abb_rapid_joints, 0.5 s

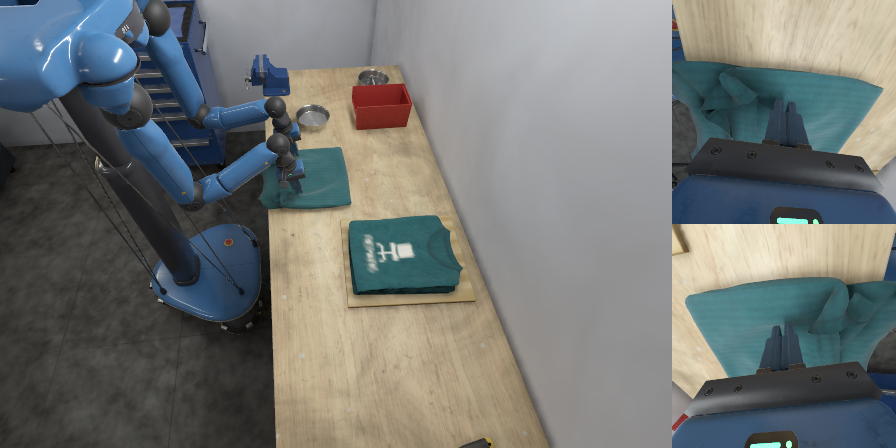R joints -18 2 112 -5 -101 -72, 472 -105 939, 24 0 -97, -97 1 -24, 5. L joints -21 3 110 -5 -100 -72, 476 87 938, 24 0 -97, 97 -1 24, 5. Torso joints 756. Base. Camera 443 -1025 1991, 11 57 -81, 99 -15 3
T_ROB_R: MoveAbsJ [-18.1,2.2,112.0,-4.5,-100.9,-72.4], vmax, fine, tool0;
T_ROB_R: g_MoveTo 4.9;
T_ROB_L: MoveAbsJ [-20.5,3.4,110.5,-4.8,-100.5,-71.8], vmax, fine, tool0;
T_ROB_L: g_MoveTo 5.0;
Set_torso [756.0];
Set_base [0.0,0.0,0.0];

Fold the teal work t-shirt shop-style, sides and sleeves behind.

T_ROB_R: MoveAbsJ [-14.5,0.1,118.1,2.4,-102.1,-67.7], vmax, fine, tool0;
T_ROB_R: g_MoveTo 17.9;
T_ROB_L: MoveAbsJ [-20.9,0.4,117.9,-5.7,-100.5,-58.6], vmax, fine, tool0;
T_ROB_L: g_MoveTo 17.3;
Set_base [-0.2,0.0,0.0];
